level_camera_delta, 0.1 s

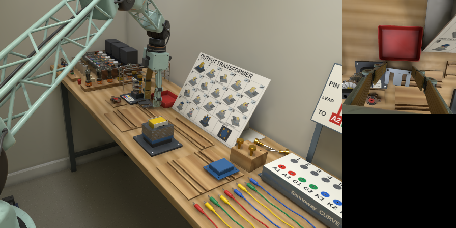R -67 604 1366, -7 100 -4, 47 0 -88, 95. Camera 639, 2 45 89, 100 -5 0

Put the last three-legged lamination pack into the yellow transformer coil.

R508482488500499500494
